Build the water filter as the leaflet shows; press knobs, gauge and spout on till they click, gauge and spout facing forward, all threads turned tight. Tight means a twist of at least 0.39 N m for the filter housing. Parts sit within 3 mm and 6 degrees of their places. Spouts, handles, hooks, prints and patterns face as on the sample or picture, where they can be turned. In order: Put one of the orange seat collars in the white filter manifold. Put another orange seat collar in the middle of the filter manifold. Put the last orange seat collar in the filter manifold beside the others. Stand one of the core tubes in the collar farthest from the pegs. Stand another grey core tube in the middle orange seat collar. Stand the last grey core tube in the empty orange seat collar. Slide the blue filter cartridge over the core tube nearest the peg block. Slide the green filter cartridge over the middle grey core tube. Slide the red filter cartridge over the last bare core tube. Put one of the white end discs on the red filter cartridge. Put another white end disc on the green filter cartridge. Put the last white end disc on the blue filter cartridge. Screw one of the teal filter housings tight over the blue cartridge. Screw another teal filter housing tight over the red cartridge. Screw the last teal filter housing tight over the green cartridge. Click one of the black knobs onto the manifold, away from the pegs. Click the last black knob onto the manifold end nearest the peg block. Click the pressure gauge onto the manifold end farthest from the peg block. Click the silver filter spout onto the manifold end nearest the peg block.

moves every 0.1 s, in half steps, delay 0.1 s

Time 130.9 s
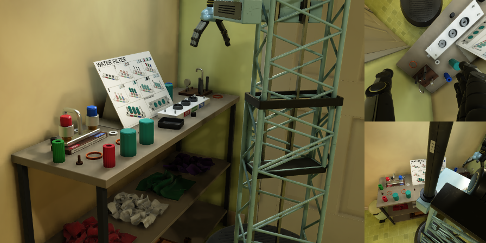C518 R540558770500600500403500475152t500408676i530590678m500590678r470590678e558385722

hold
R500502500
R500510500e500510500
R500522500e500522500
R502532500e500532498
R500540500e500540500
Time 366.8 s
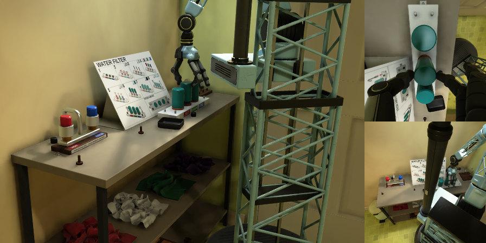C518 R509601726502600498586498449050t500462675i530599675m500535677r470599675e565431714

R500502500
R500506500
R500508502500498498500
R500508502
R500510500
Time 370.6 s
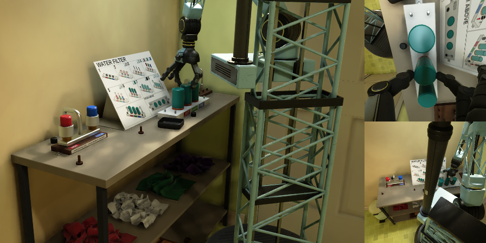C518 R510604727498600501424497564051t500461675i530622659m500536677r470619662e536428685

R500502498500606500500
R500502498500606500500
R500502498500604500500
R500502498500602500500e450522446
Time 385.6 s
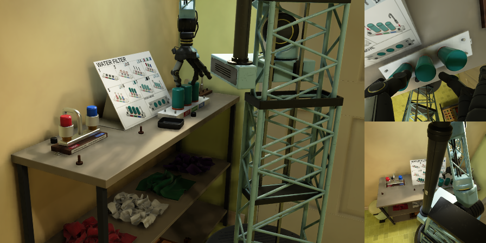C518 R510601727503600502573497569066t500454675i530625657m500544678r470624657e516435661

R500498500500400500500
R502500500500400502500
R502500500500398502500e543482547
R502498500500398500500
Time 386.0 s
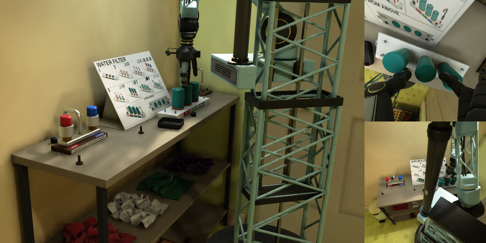C518 R509601727501600503506497600066t500454675i530625657m500544678r470624657e526430671

R500500498500398500500
R500504500500398500500
R502510502500402500500
R502514502500420500500
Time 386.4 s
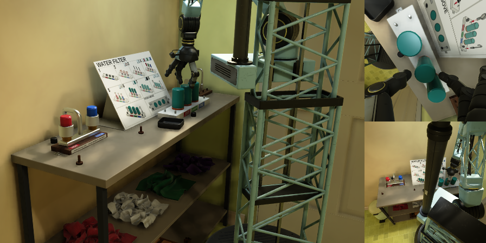C518 R509602727498600503435497576066t500454675i530625657m500544678r470624657e534427680

R500518500500442500500
R500512500498470500500
hold
R500500500500500500500
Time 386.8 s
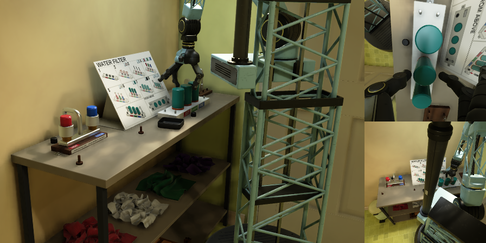C518 R509605727498600501408497539066t500454675i530625657m500544678r470624657e537429688

hold
R502500500t500501500m500499500
R502500500500504500500t500505500m500496500
hold
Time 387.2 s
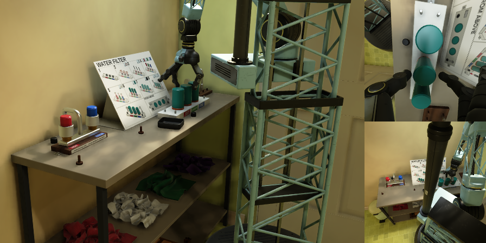C518 R509605727498600501408497539066t500454675i530625657m500544677r470624657e537429688

R500500500500504500500t500505500m500496500
R500498500500504500500t500505500m500496500
R500498500500506500500m500496500
Rt500499500m500496500
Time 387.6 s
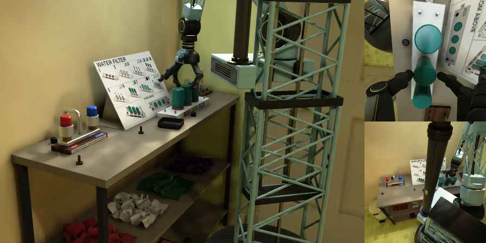C518 R509605727498600501409497542057t500459676i530625657m500539678r470624657e537429688

R500500500m500496500
R500500500500502500500t500506499i500499501m500493499r500499501
Rt500518496i500494505m500477494r500494505
Rt500529492i500493506m500463486r500493506
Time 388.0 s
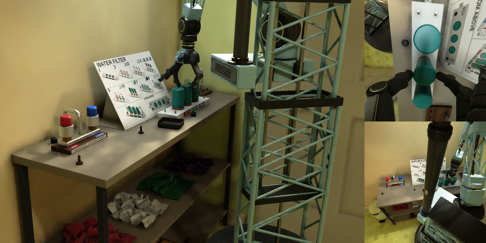C518 R509605727498600502410497544054t500459676i530625657m500536678r470624657e537429687

Rt500530491i500499501m500459484r500499501
hold
R500500500
Rt500528491
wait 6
R500500500500502502500t500518496m500473492
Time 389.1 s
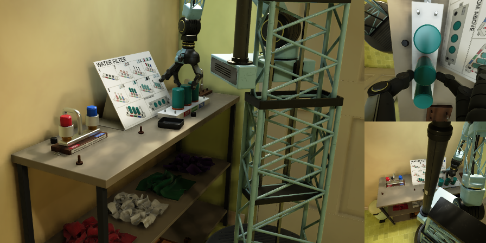C518 R510605727498600502410497544050t500462675i530622659m500535677r470622660e537429687

R500500500500506502500
R500500500500524500500
R500500500500548500500
R500502500500576500500
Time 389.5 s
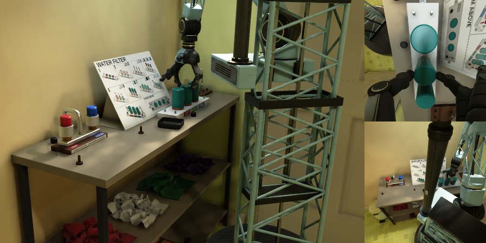C518 R510605727498600502417497555050t500461675i530622659m500535678r470622660e537429687

R500502500500598500500t500518495e457510455
R500502500500608500500
R500502500500608500500
R502500500500606500500
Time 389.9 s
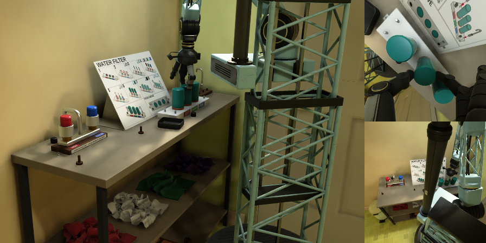C518 R510605727499600503464497593050t500462675i530622659m500535677r470622660e529430679

R502502498500606500500
R502502498500604500500e450524446
R502502498500602500500
R500502498500600500500
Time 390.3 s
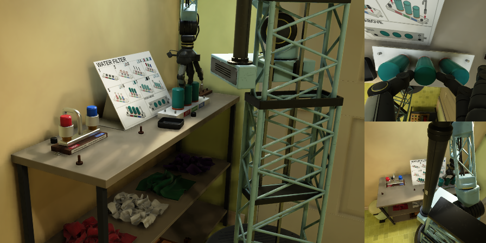C518 R510605727501600503550497587050t500462675i530622659m500535677r470622660e520434669

R502502498498600500500
R502502498498598500500
R500502498498598500500e457536457
R500502498500596500500
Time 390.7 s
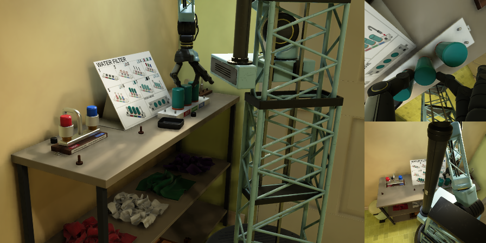C518 R510605727502600501595497530050t500461675i530622659m500535677r470622660e511440660

R500502498500594500500
R500502498498594500500
R500502498498596500500e467534470
R500502496500596500500
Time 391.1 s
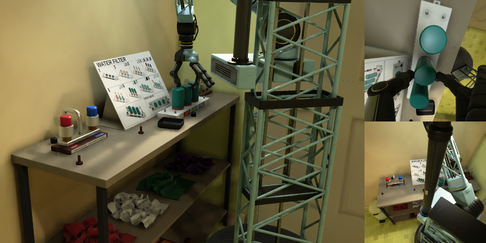C518 R510605727503600499592497461051t500462675i530622659m500535677r470622660e503447652

R500500500500492500500
hold
hold
hold
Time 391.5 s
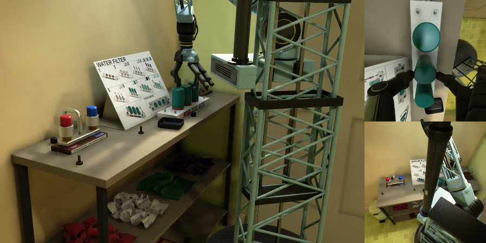C518 R510604727503600499589497455050t500462675i530622659m500535677r470622660e501448650

hold
R504500504500498500500t500515496m500476493
R504500504500500500500t500506499m500490498
Rt500499500m500500501
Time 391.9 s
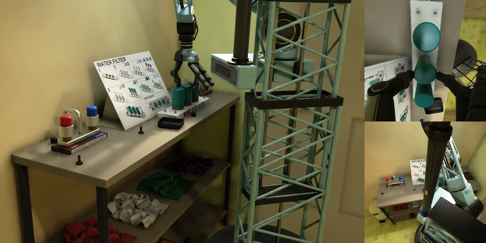C518 R510604726503600499589497454050t500462675i530622659m500535677r470622660e502448651

Rm500501500
hold
Rt500499500m500500499
Rt500498500m500501500
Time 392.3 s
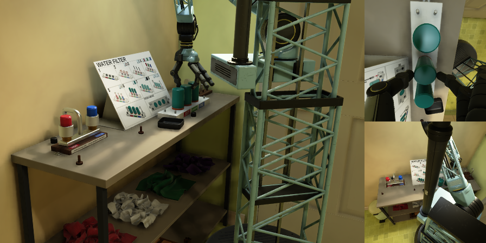C518 R510604727503600499589497454055t500460675i530622659m500538678r470622660e502448651

R502500500500500500500t500498500m500501500
Rt500498500m500501500
hold
Rm500501500e507492509
Ri500501499m500501500r500502499e520480522
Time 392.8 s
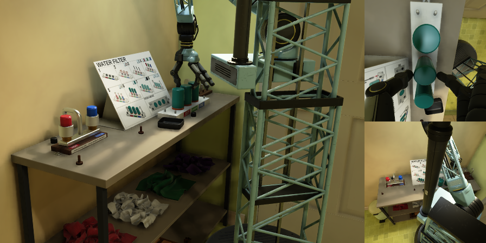C518 R510604727503600499589497454058t500458675i530622659m500539678r470622660e502448651

Ri500502498m500501500r500502498e529472531
Rr500502498e530472534
Rr500502498e529476531
Ri500501499r500505496e527478529
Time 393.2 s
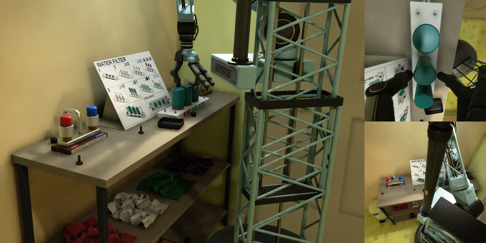C518 R510605727503600499589497454059t500457675i530623658m500540678r470621660e507443657

R500490500t500496500m500504500e530474522
R500470500t500493501m500508501r500502498e534468504
R493450487500488500500t500490501m500511501e537462474
R480432462500472500500t500488500m500511500e549452445
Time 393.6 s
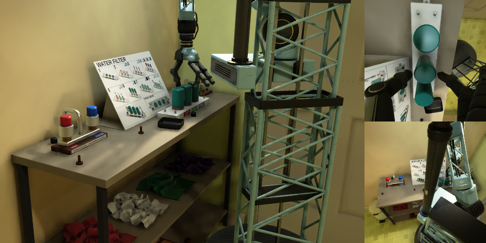C518 R510602727503600499589497454065t500455675i530624657m500543678r470625657e513438661

R467434438500456500500t500488500m500511500
R460448423500444500500t500487500m500511500
R455466416500438498500t500489500m500511500
R452476412498438498500
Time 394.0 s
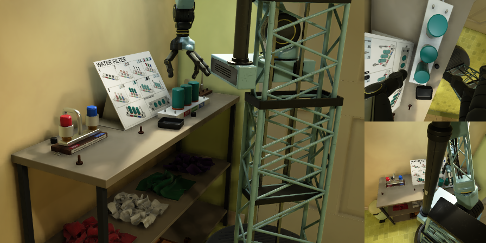C518 R504589716502600500598498482092t500441676i530624657m500557679r470624657e524427649

R452480410498436500500
R453484414498436500500
R453486414498436500500
R451490414498436500500
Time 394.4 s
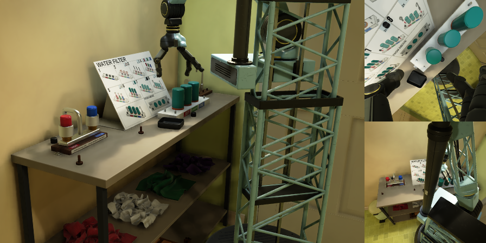C518 R493584697503600501595497530106t500435676i530624657m500564678r470624657e532423639

R451490416498434500500
R455490418498434500500e523486509
R455490420498434500500e522486521
R454490424498434502500
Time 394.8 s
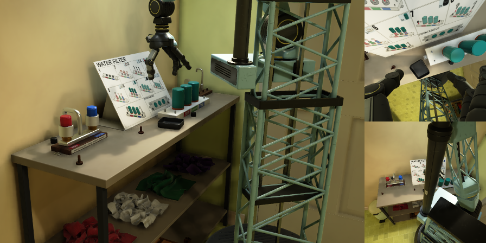C518 R482582679504600502570496571106t500434676i530624657m500564678r470624657e536420636

R453492422498432502500
R453494420500432500500e498500498
R454494424500432500500e494504497
R456494429498432500500e491506493
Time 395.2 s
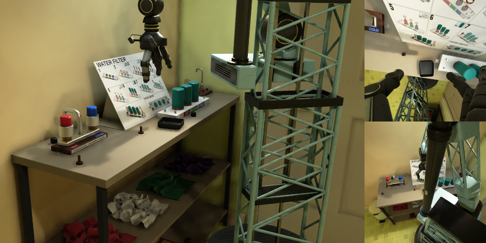C518 R472581662503600503526496596106t500434676i530624657m500564678r470624657e537420636

R454494426498432500500
R452496426500430500500
R452498430500430500500
R451498432500432500500
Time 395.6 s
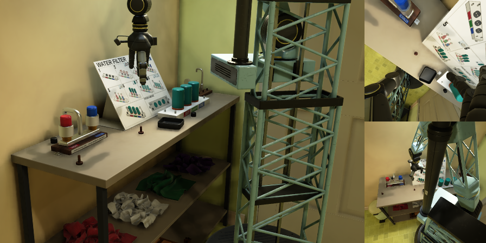C518 R461580647501600505474496597106t500434676i530624657m500564678r470624657e535421634

R449498432500432500500
R447500432500430500500
R445502435500430500500
R443506439500430500500
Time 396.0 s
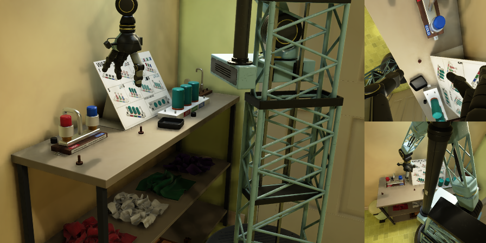C518 R452579634500600505434496575106t500434676i530624657m500564678r470624657e529425632

R438508441500432500500
R438510441498432498500
R436510442498432498500
R434512444500432500500
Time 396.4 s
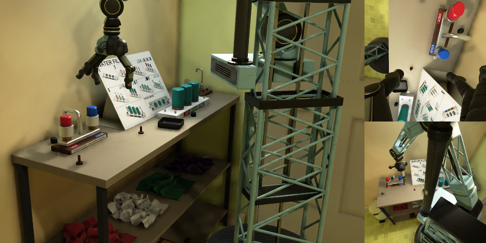C518 R437581619499600505403497526106t500434676i530624657m500564678r470624657e520431633

R432514442500432502500
R432516442500432502500
R430518444500434500500
R430518444500434500500
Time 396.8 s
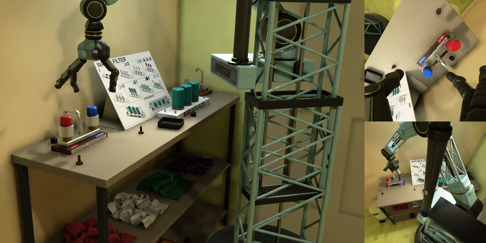C518 R422584607497600504403498475106t500434676i530624657m500564678r470624657e509441633

R428522443500434500500
R428524445500434502500
R428530445502434502500
R427536447502436502500
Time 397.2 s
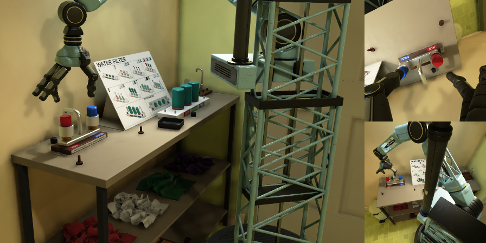C518 R406589595496600502427499431106t500434676i530624657m500564678r470624657e497455634

R429546452504436502500
R432558462506436505500
R442574479505442507500
R454588501505448507500
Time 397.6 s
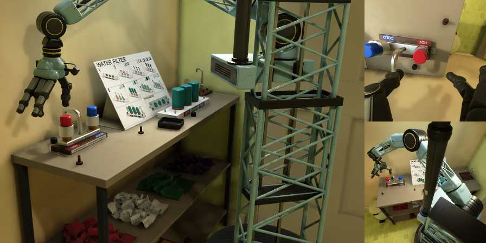C518 R393597586495600503462501407106t500434676i530624657m500564678r470624657e485474630

R471590523504462504500
R490582535498482502500
R504562539494496499500
R510542533492502497500
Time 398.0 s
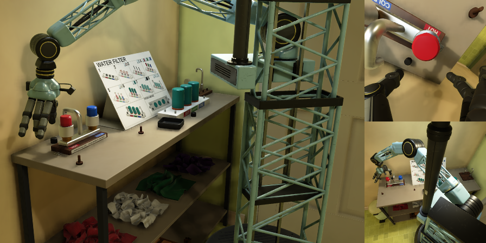C518 R384617588492600503495503400106t500434676i530624657m500564678r470624657e478489632

R509526525492506497500
R508518517
R505510511498502498500
R502504504498502498500
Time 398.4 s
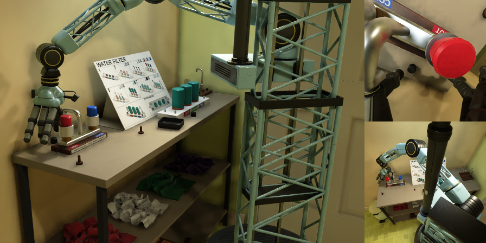C518 R386624594494600499493498400106t500434676i530624657m500564678r470624657e477491638

hold
hold
hold
R502498500
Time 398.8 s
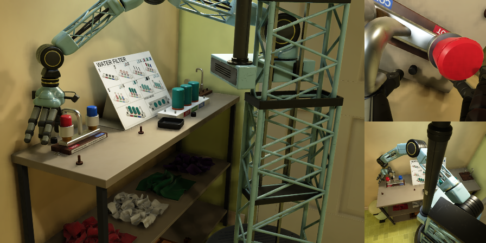C518 R386625594495600498492498400106t500434676i530624657m500564678r470624657e477492639

hold
R500502500
R496506502
R494508501
R496508502
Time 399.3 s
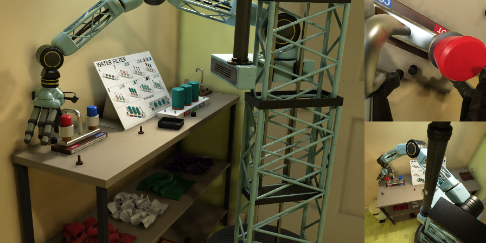C518 R385626595495600498492498400106t500434676i530624657m500564678r470624657e477493639

R498508500
R500508500
R500508500
R500508502
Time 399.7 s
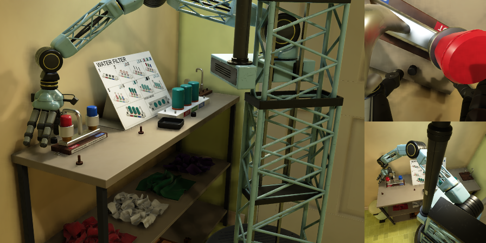C518 R385627595495600498492498400106t500434676i530624657m500564678r470624657e476495639

R500508500
R502508500
R502506500
R500506500
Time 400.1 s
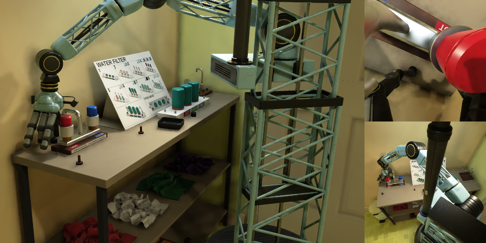C518 R385629595495600498492498400106t500434676i530624657m500564678r470624657e476496638

R500508500
R500508500
hold
hold
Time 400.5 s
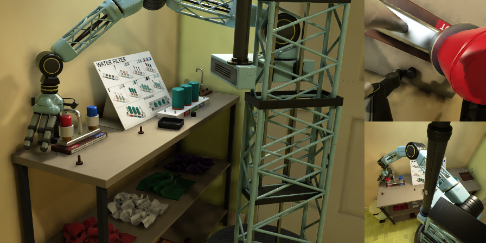C518 R385631595495600498492498400106t500434676i530624657m500564678r470624657e475497638

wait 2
Rt500504500m500499500
R502500500498500502500t500508500m500496500
Rt500511500m500492500
Rt500510500m500490500
R500498500m500489500
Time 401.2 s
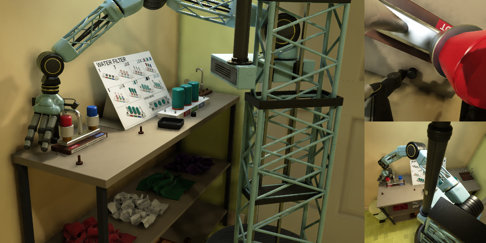C518 R385631595494600497492497400093t500442676i530624657m500559678r470624657e475497639

Rt500504500m500489500
Rt500504500m500489500
R500498500498502500500t500506500m500488500
Rt500509500m500488500
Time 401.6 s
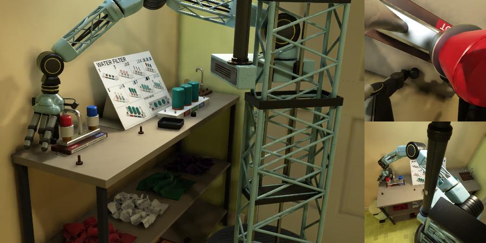C518 R385631595494600497492497400075t500448676i530624657m500546678r470624657e475497639

R500500502t500510500m500488500
Rt500512500m500489500
Rt500512500m500494500
Rt500508500m500499500
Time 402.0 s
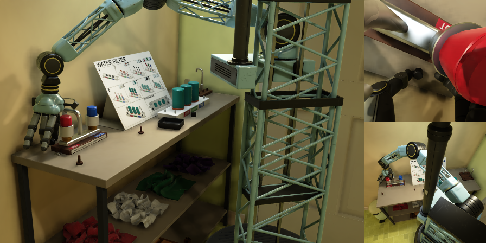C518 R385631595494600496491496400049t500459676i530624657m500532678r470624657e475497639

Rt500503499i500499501m500493498r500499501
Rt500501500i500501500m500498500r500500499
Rt500504500m500499500
Rt500503500i500499501m500497500r500500501
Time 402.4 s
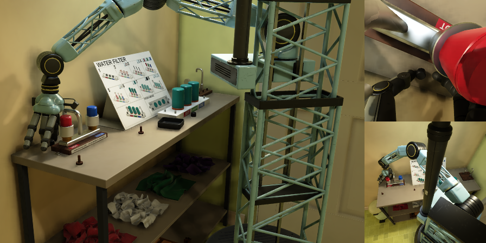C518 R385631595494600496491496400040t500464676i530625657m500528678r470623658e475497639

R500498502498500500500t500501500i500499500m500499500r500501499
R500500504t500503500m500496500r500501500
Rt500505500m500495500
R500500502498500500500
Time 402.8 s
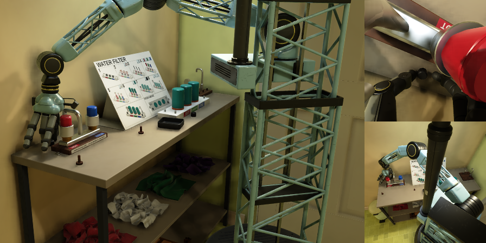C518 R385631595494600495491495401035t500467676i530620661m500525678r470625656e475497640

Rt500505500m500495500
Rt500505500m500495500
Rt500505500m500495500
Rt500505500m500495500
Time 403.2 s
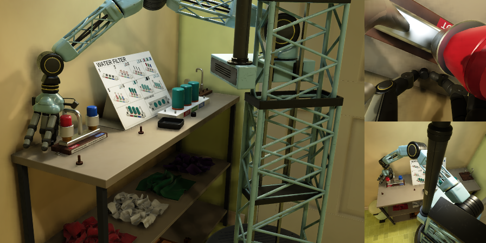C518 R384631595495600495491494401023t500473676i530619662m500520678r470625657e475498641

Rt500502500m500496499
Rt500506498i500502498m500490496r500497503
Rt500510496i500498502m500484493r500492506
Rt500511496i500495504m500483493r500491508
Rt500512496i500494504m500482493r500492506
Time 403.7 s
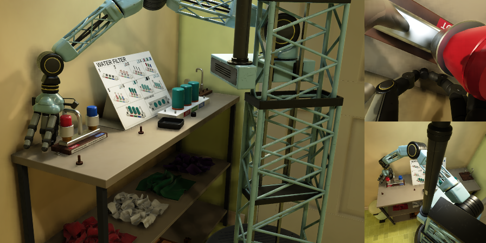C518 R384631595495600495491494401019t500475676i530617663m500518678r470621660e475498641

Ri500494504r500492506
Ri500493504r500492506
Ri500492505r500492505
Ri500492505r500492505
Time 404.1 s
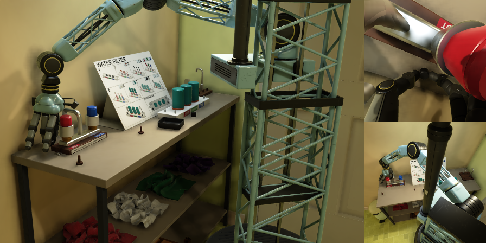C518 R384631595495600495491494401019t500475676i530609669m500517678r470610668e475498641

Ri500492505r500495503
Rr500494503
R502498500
R502492500
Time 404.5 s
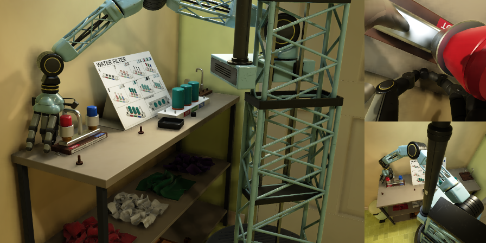C518 R384631595495600495491494401019t500475676i530600675m500517678r470602673e475498641

R500482500r500496502
R500466496504498502500
R501452490506498505500r500496502
R504436482509498507500
